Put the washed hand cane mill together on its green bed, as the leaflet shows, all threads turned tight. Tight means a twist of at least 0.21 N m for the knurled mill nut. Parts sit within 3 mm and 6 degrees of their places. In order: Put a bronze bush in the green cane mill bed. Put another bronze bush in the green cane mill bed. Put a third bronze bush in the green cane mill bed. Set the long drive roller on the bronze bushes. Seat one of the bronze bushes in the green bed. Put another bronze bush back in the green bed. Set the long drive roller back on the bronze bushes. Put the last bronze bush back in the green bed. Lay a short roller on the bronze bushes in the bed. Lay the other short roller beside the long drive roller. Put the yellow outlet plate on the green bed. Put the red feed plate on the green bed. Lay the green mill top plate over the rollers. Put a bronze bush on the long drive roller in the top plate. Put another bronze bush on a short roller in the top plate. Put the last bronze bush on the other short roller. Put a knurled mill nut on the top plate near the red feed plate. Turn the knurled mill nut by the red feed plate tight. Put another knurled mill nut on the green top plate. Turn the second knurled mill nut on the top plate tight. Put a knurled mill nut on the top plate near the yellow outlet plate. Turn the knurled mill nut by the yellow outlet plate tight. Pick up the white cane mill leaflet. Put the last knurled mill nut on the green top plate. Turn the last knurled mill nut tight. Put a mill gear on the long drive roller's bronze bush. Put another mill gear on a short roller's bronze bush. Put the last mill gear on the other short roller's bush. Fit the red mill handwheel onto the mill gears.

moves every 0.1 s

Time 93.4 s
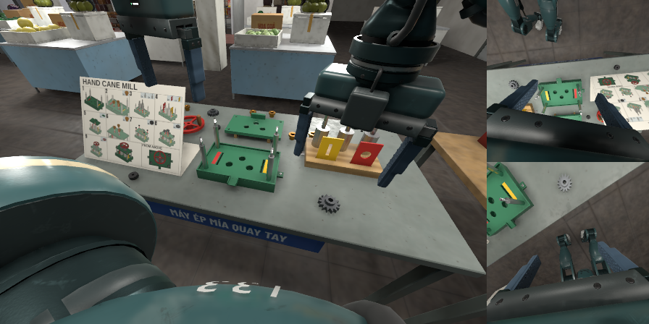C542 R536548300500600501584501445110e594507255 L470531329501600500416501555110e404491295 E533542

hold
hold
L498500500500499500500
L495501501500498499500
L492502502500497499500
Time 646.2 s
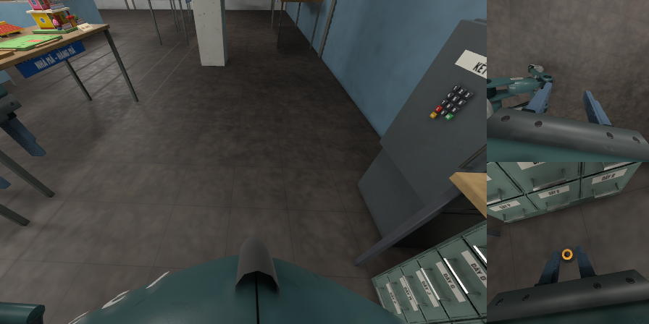C546 R612730237550587498495500400031e590610227 L408557300500600500503500600060e366537248 E503546

R500479500e501479500 L500479500e500480500
R501479500e500479500 L500480500e500479500
R500479500e500479500 L500479500e500479500
R499480500e499480500 L500480500e500480500
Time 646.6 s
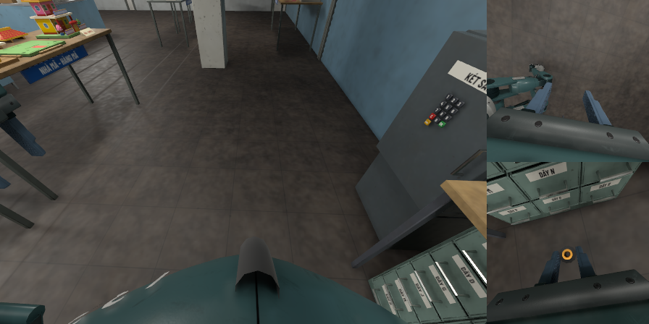C546 R612730237550587498495500400031e590610227 L408557300500600501503499600060e366537248 E503546

R501480500e500480500 L500480500e500480500
R500481500e498481501 L500480500e500480499
R500480500e499480501 L500480500e500479499
R500478500e501478499 L500479500e500479500
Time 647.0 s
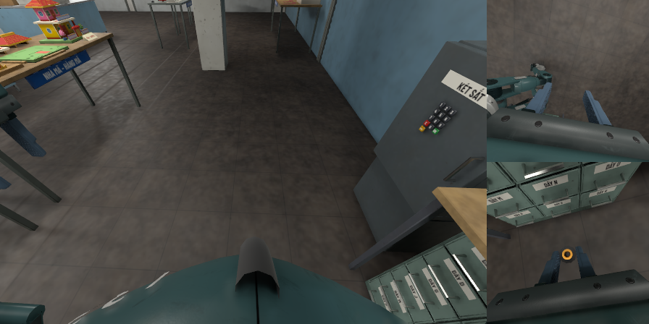C546 R612731237550587498495500400031e590610227 L408557300500600500503500600060e366537248 E503546

R500478500e500479500 L500479500e500479500
R500479500e499479500 L500479500e500479500
R500479500e501479500 L500478500e500479500
R500479499e501479500 L500479500e500479500
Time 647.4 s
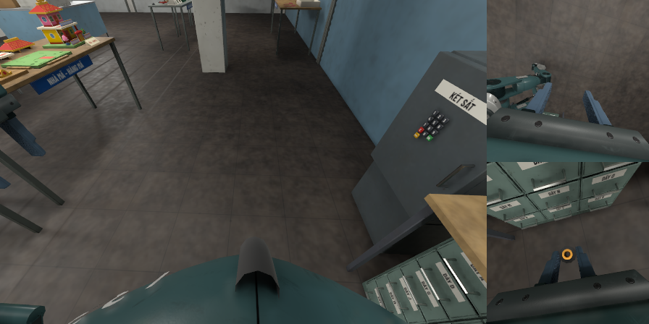C546 R612730237550587498495500400031e590610227 L408557300500600501503499600060e366537248 E503546

R500480500e499480500 L500480500e500480500
R500480501e499480500 L500480500e500479500
R500480500e500480500 L500480500e500480500
R500481500e498480501 L500480500e500480499
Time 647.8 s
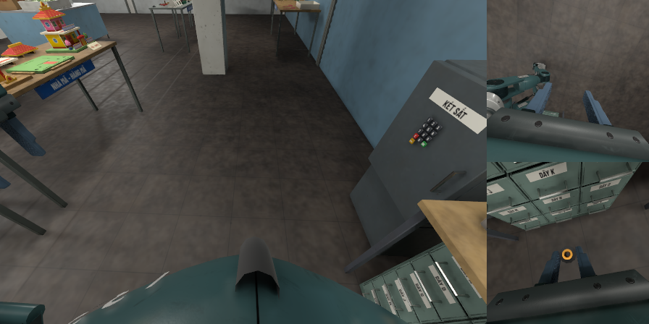C546 R612731237550587498495500400031e590610227 L408557300500600500503500600060e366537248 E503546

R500483500e493483503 L500484500e500480498
R500487500e490486504 L500487500e499482497
R500490500e494490502 L500491500e500487498
R499494500e499494500 L500493500e500493499
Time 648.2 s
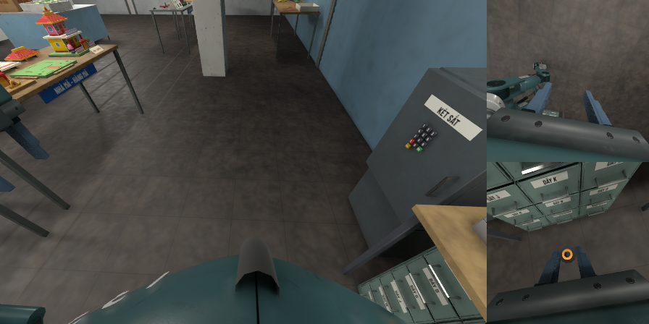C546 R612732237550587498495500400031e587610228 L408559300500600501503500600060e366536247 E503546

Re501497499
R500499499
hold
R501499500
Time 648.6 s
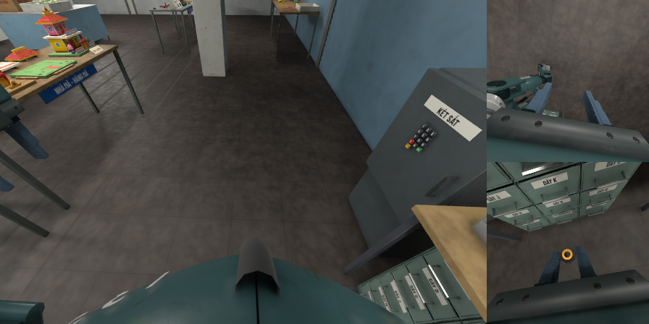C546 R612732237550587497495500400031e587610228 L408559300500600500503500600060e366536247 E503546

hold
hold
R500495505500498500500
R499488511500494500500e517491493
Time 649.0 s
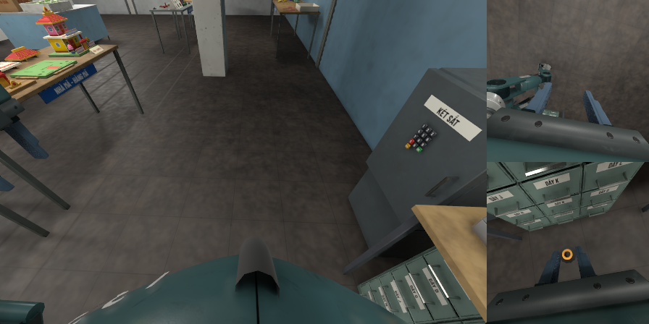C546 R612731239550587499497500400031e589610228 L409558300500600500503500600060e366536247 E503546

R499478520500490501500e527486486
R499470530500486501500e533481488
R499464536500483500500e535478497
R497462537500482500500
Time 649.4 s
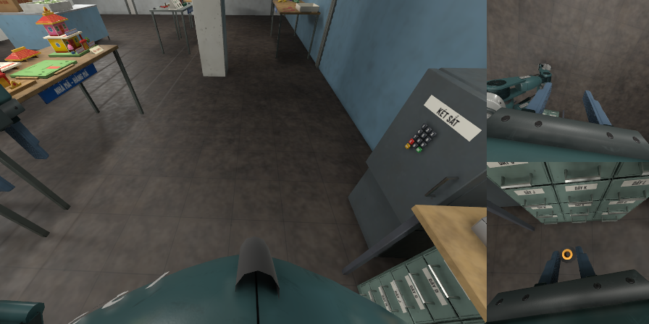C546 R611717251548587509519500402031e602602224 L408559300500600500503500600060e366536247 E503546

R497462537500482501500
R498462537500482501500
R497462536500482500500
R496460537500482500500
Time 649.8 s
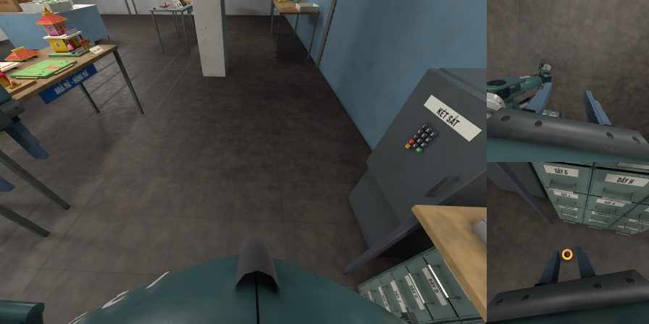C546 R610703265544587520541500409031e614591226 L408559300500600500503500600060e366536247 E503546

R495458537500482500500e523473512
R494456537501482501500e522472513
R492456535501482501500e519472510
R491455534500483500500e517472509
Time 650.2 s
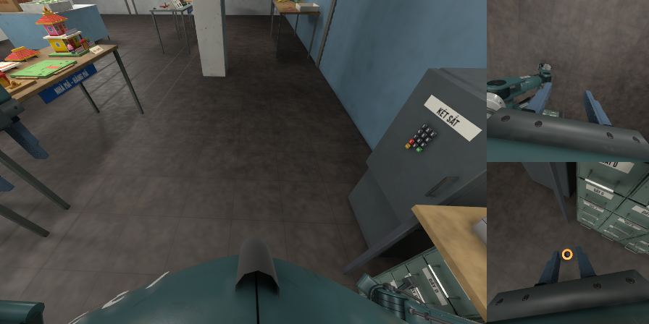C546 R606681283536588533567500426031e624579231 L409559300500600500503500600060e366536247 E503546

R491455532500484500500
R490454531501484500500
R489453531501484500500
R489454529501485500500
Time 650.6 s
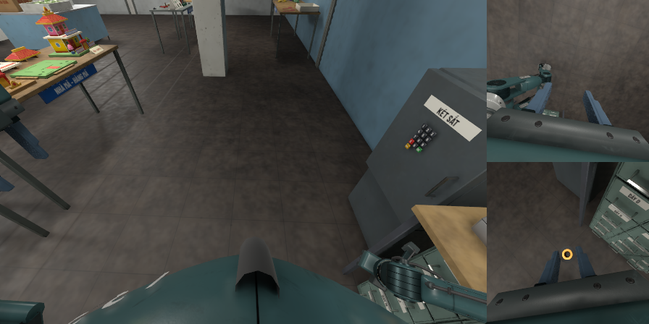C546 R601661296527587541583501444031e629568234 L408559300500600500503500600060e366536247 E503546

R488452529501485500500
R488452528501485499500
R487452528501485499500
R487452528501485500500
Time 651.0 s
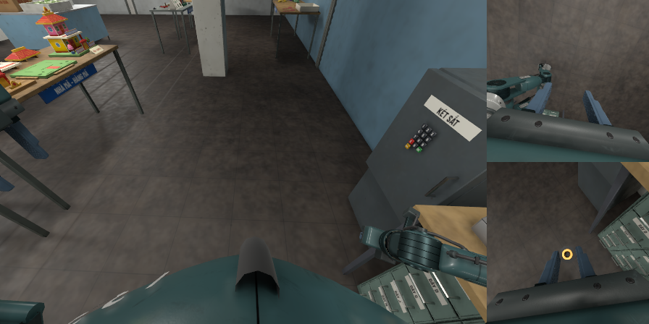C546 R596640308518587547593500463031e632558236 L408559300500600500503500600060e366536247 E503546

R487453528501485500500
R487453527501485500500
R487453527501485500500
R488455525501486500500
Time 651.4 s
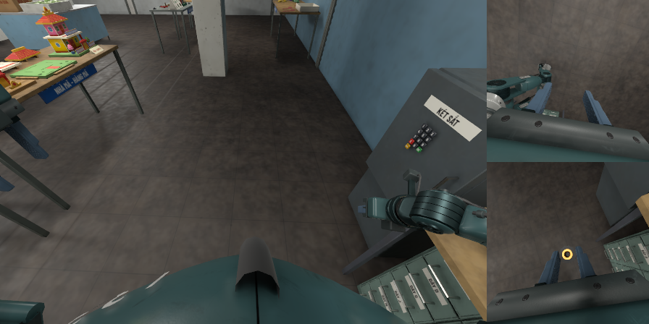C546 R590619320507586551599500485031e634552237 L409558300500600500503500600060e366536247 E503546

R490463521501488500500
R493475514501492500500
R496486508501496500500
hold
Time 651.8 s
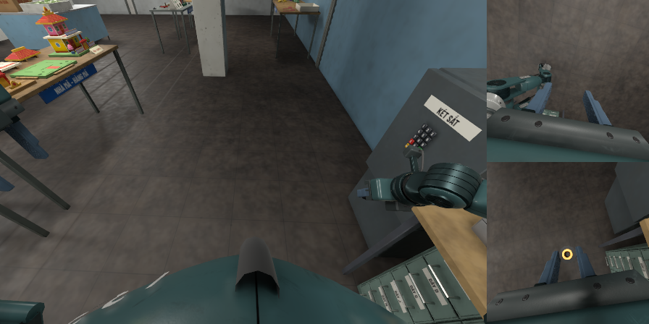C546 R588610325502585552600500495031e634551239 L409558300500600500503500600060e366536247 E503546

hold
hold
hold
B502500500
B506500500
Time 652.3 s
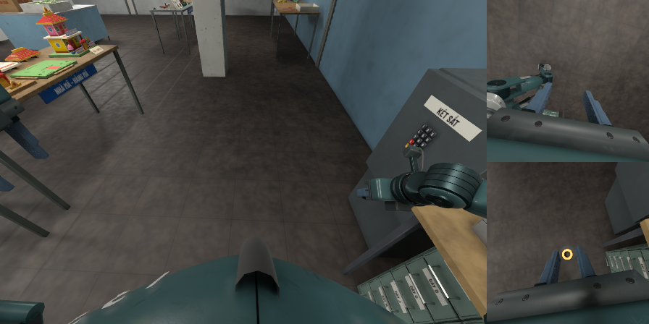C546 R588610325502585552600500495031e634551239 L408558300500600501503499600060e366536247 E503546

B510500500
B513500500
B516500500
B520500499
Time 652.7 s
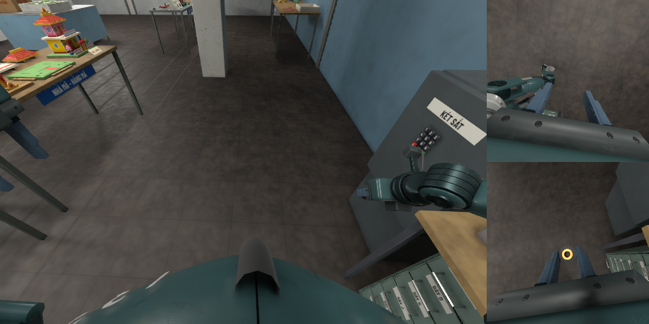C546 R588610325502585552600500495031e634551239 L408558300500600501503499600060e366536246 E503546

B524500499
B527500500
B529500500
B533500499
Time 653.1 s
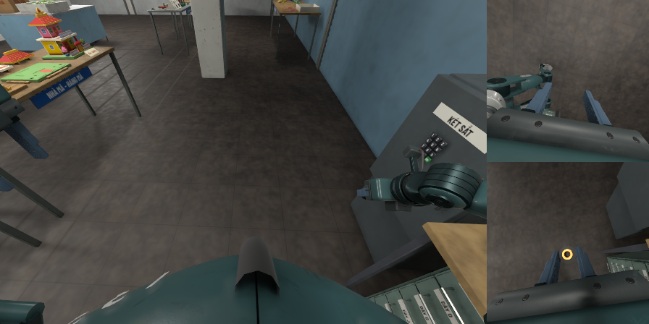C546 R588610325502585552600500495031e634551238 L408558300500600501503499600060e366536245 E503546

B536500499
B539501500
B542501500
B545500499
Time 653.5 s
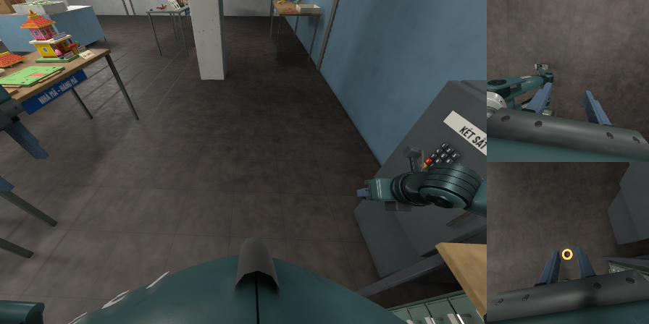C546 R588610325502585552600500495031e634551237 L409559300500600501503500600060e366536244 E503546

B547500499
B551500499
B554501499
B556501499
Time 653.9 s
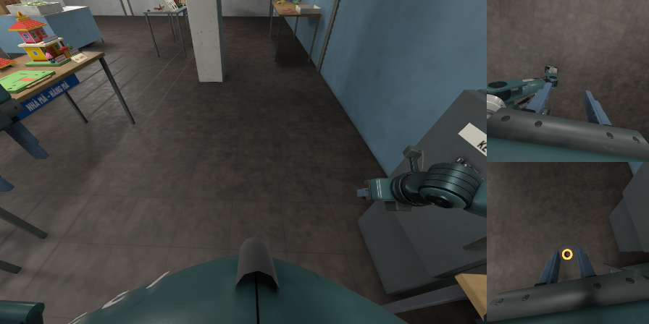C546 R588610325502585552600501495031e634551236 L408558300500600501503499600060e366536244 E503546

B557500499
B560500499
B562500499
B564501499
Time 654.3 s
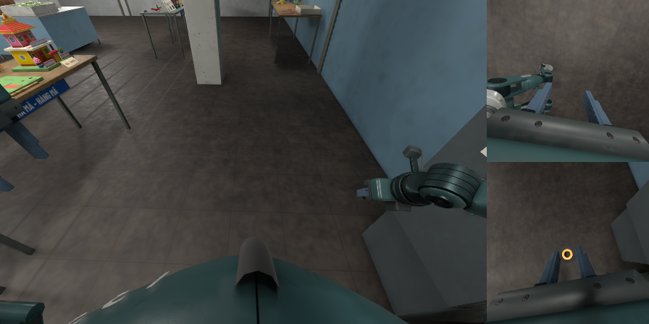C546 R588610325502585552600500495031e633551236 L408559300500600500503500600060e366536243 E503546

B565501499
B567500499
B569500499
B572500499
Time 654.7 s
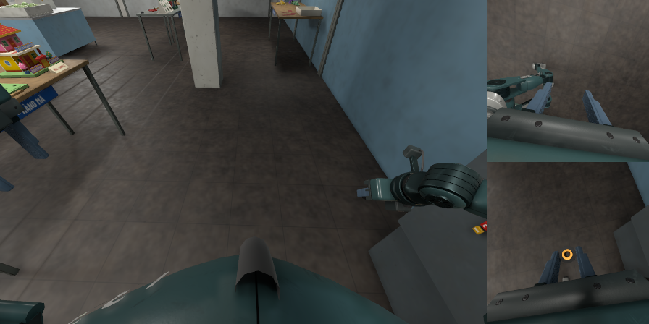C546 R588610325502585552600501495031e633551236 L408558300500600501503499600060e366536243 E503546

B573501499
B573501499
B574501498
B575500498
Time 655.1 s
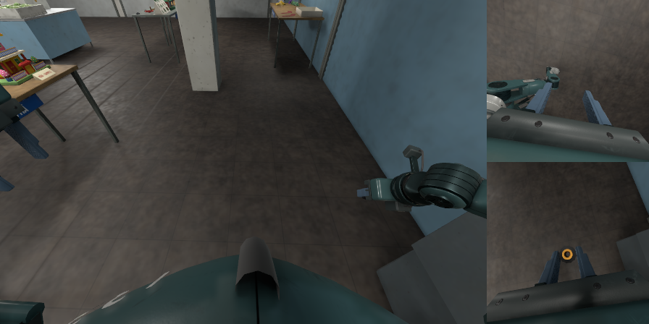C546 R588610325502585552600500495031e633551235 L409559300500600500503500600060e366536243 E503546

B575500499
B577500499
B577501499
B576501499
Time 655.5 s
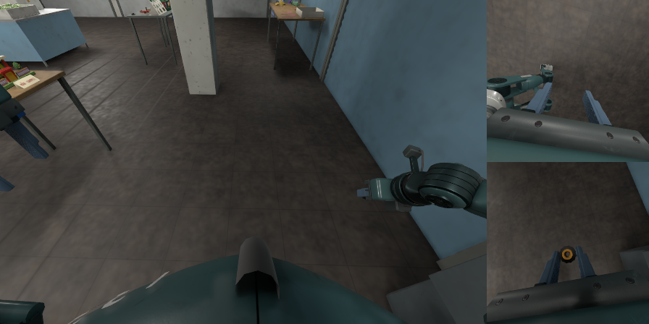C546 R588610325502585552600501495031e633551235 L408558300500600500503500600060e366536243 E503546

B577501499
B577500498
B577500498
B577500499
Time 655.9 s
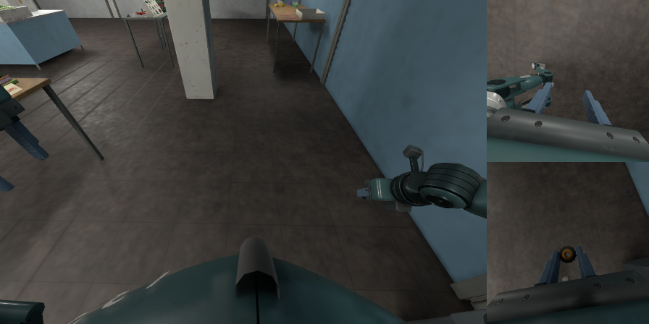C546 R588610325502585552600501495031e633551235 L408558300500600500503500600060e366536243 E503546

B576501499
B575501499
B573501499
B573500499
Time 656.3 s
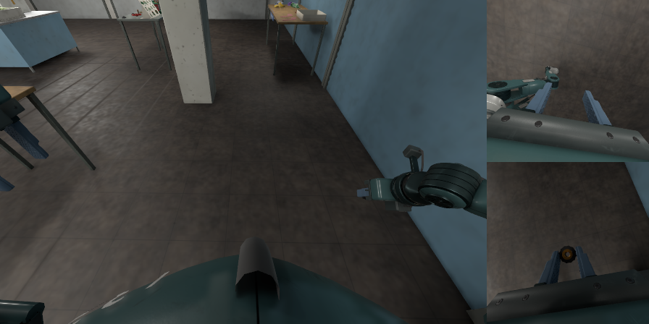C546 R588610325502585552600500495031e634551239 L408558300500600500503500600060e366536247 E503546

B572500499
B570500499
B568501499
B566501499
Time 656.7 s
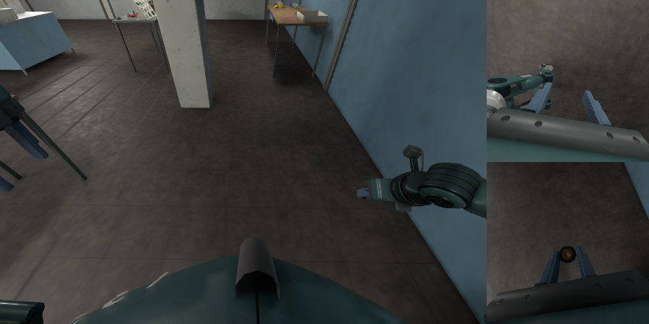C546 R588610325502585552600501495030e633551236 L408558300500600500503500600060e366536243 E503546

B566500499
B563500499
B560500499
B558501499
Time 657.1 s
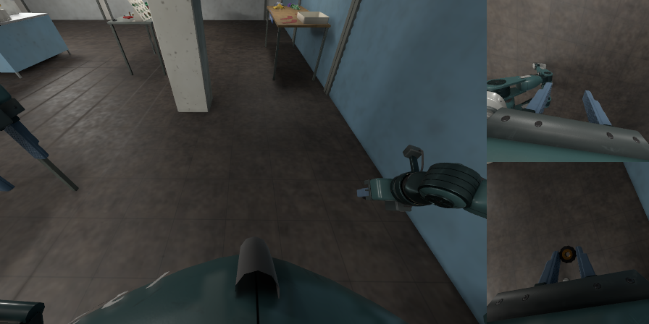C546 R588610325502585552600500495030e633551236 L408558300500600500503500600060e366536244 E503546

B557501499
B555500499
B551500499
B548500499
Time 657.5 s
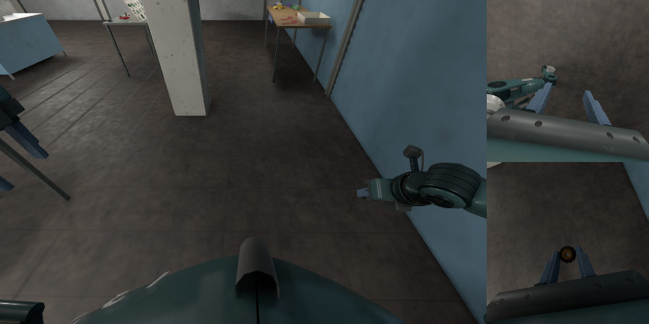C546 R588610325502585552600501495030e633551237 L408558300500600500503500600060e366536244 E503546

B545500499
B543500499
B541501499
B537501500
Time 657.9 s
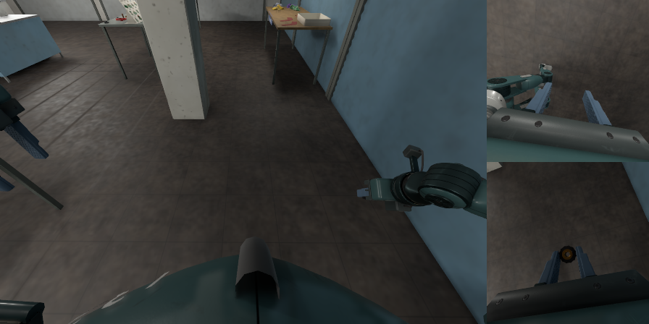C546 R588610325502585552600501495030e633551237 L408558300500600500503500600060e366536245 E503546

B534500500
B531500499
B528500499
B525500500
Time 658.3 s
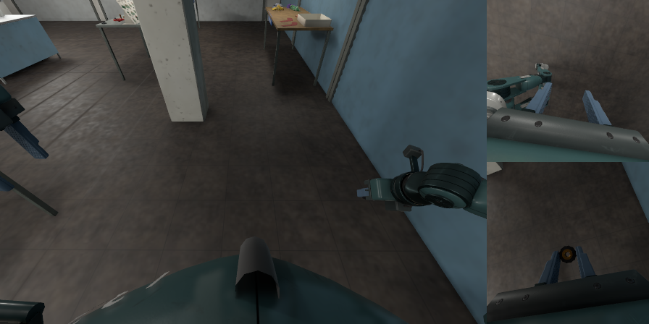C546 R588610325502585552600501495030e633551239 L408558300500600500503500600060e366536247 E503546

B521500500
B517500500
B514500500
B511500500
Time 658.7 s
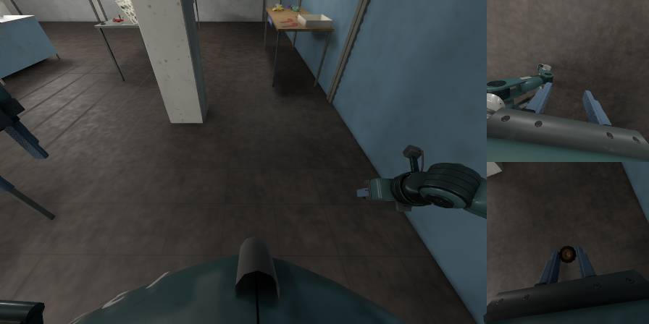C546 R588610325502585552600500495030e634551239 L408558300500600500503500600060e366536246 E503546

B508500499
hold
B502500500
B503500500
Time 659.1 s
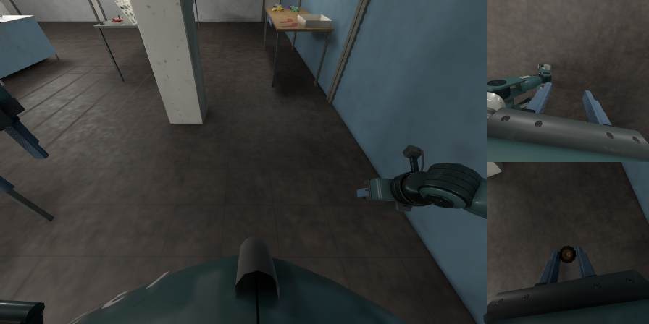C546 R588610325502585552600501495030e634551239 L408558300500600500503500600060e366536247 E503546

B506500500
B510499500
B514499500
B518498500
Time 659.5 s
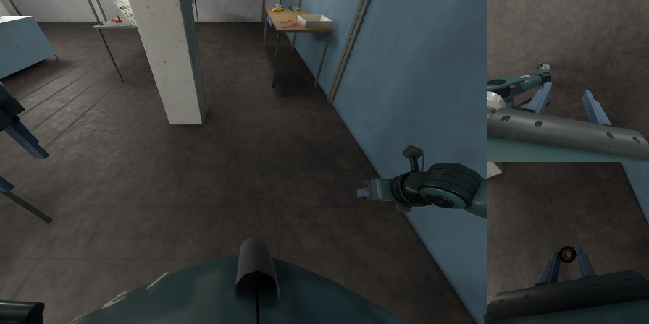C546 R588610325502585552600500495030e634551240 L408558300500600501503499600060e366536247 E503546

B521498500
B524497500
B527497500
B531497500
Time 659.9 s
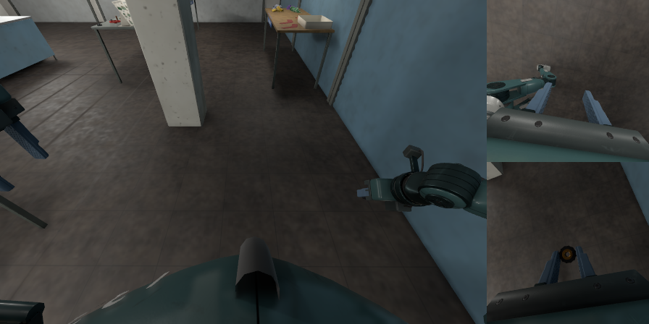C546 R588610325502585552600500495030e633551238 L408558300500600501503499600060e366536245 E503546

B534497500
B537496500
B540496499
L500500500 B543496499
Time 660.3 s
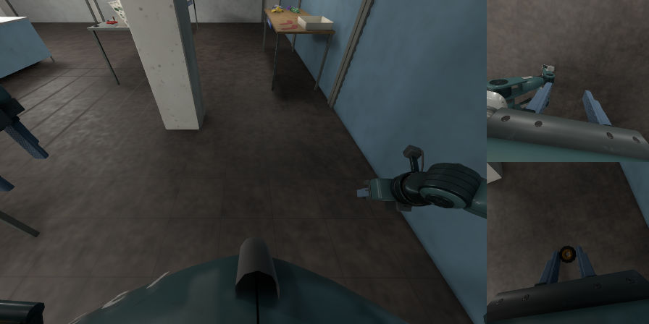C546 R588610325502585552600500495030e633551237 L408558300500600501503499600060e366536245 E503546

B546496500
B549495500
B551495500
B554494500
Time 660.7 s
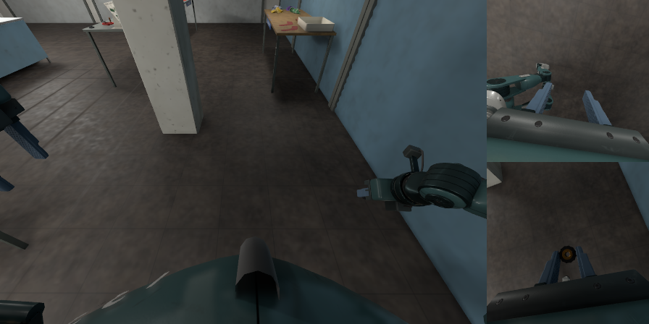C546 R588610325502585552600501495030e633551237 L408558300500600501503499600060e366536244 E503546

B556494500
B558494499
B560494499
B563494500
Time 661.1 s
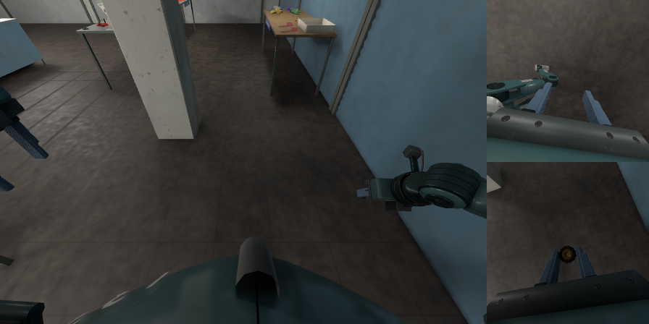C546 R588610325502585552600500495030e633551236 L408558300500600501503499600060e366536244 E503546

B565494500
B566493499
B569493499
B571493500
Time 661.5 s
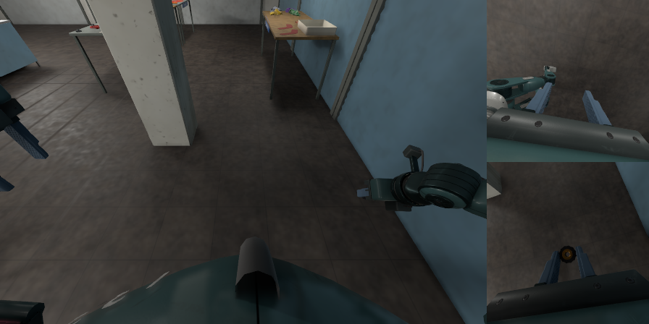C546 R588610325502585552600501495030e633551236 L408558300500600501503499600060e366536243 E503546

B572493500
B572492499
B573492499
B575493500
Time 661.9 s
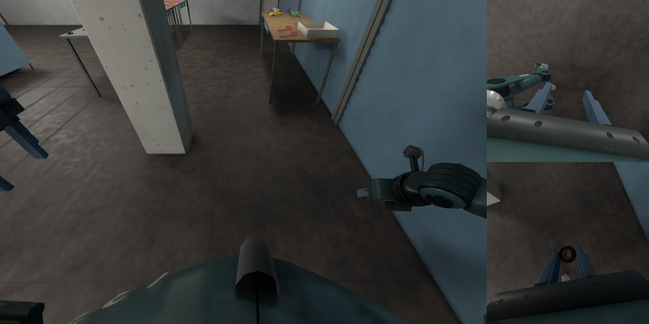C546 R588610325502585552600501495030e633551235 L408558300500600501503499600060e366536243 E503546

B575493500
B575493499
B576492499
B577492500
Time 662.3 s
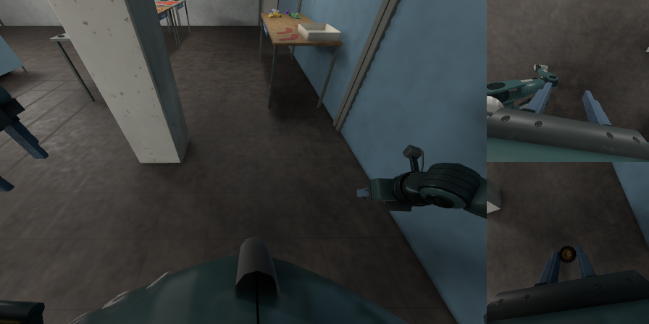C546 R588609325502585552600500495030e634551240 L408558300500600501503499600060e366536247 E503546

B575492500
B576492500
B575493499
B576493499
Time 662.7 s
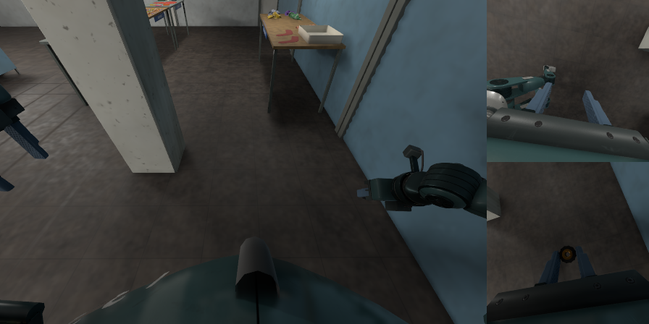C546 R588610325502585552600501495030e634551240 L408558300500600501503499600060e366536247 E503546

B575492499
B574492500
B573493500
B573493500
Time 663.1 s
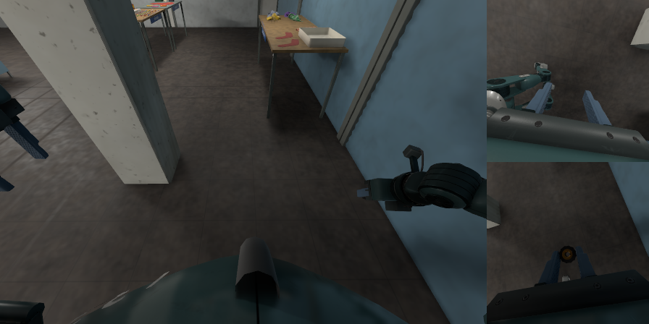C546 R588610325502585552600501495030e633551235 L408558300500600500503500600060e366536243 E503546

B571493499
B570493499
B568493500
B566493500
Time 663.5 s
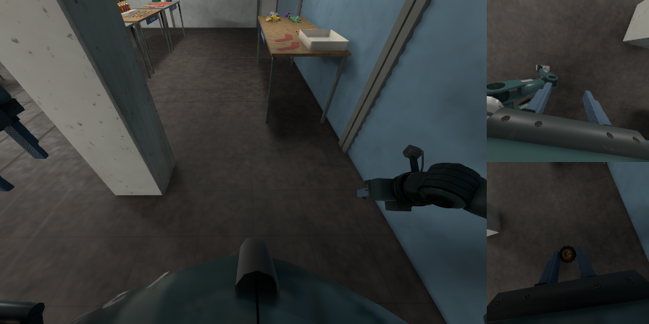C546 R588610325502585552600501495030e633551236 L408559300500600500503500600060e366536243 E503546

B564494500
B563494499
B561494499
B558494500
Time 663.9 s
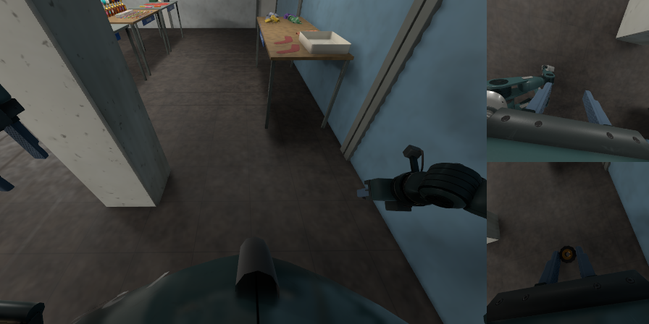C546 R588610325502585552600500495030e633551236 L408559300500600500503500600060e366536243 E503546

B555494500
B554494500
B551495499
B549495499
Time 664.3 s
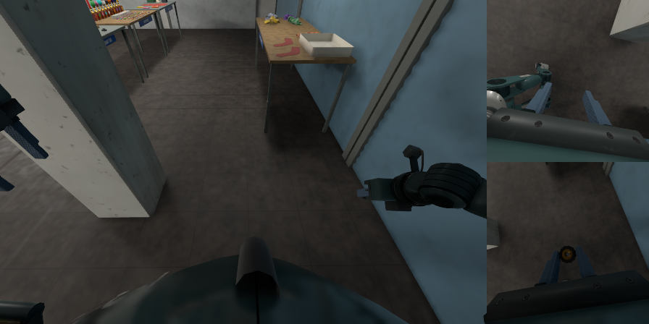C546 R588610325502585552600501495030e633551239 L408559300500600500503500600060e366536247 E503546

B546496500
B543496500
B540496500
B537496500
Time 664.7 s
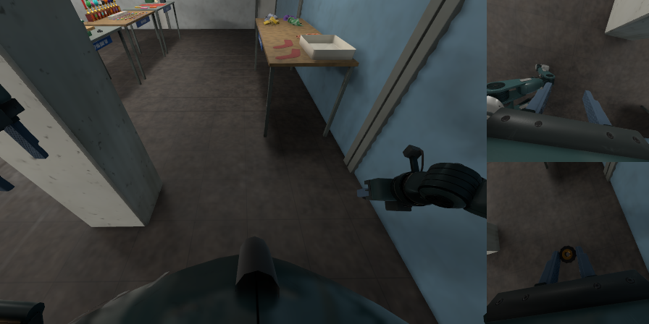C546 R588610325502585552600500495030e633551237 L408559300500600500503500600060e366536245 E503546

B534496500
B531497500
B528497500
B524498500
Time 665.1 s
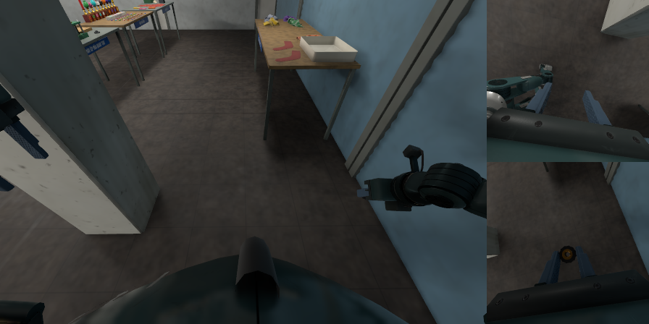C546 R588610325502585552600500495030e634551239 L408559300500600500503500600060e366536247 E503546

B520498499
B517498499
B514499500
B510499500
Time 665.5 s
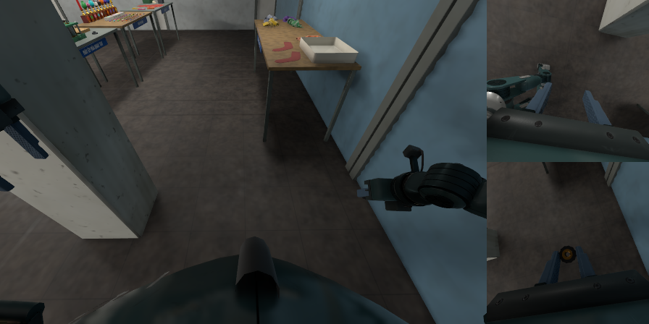C546 R588610325502585552600501495030e633551239 L408558300500600500503500600060e366536246 E503546

B507499500
hold
hold
hold
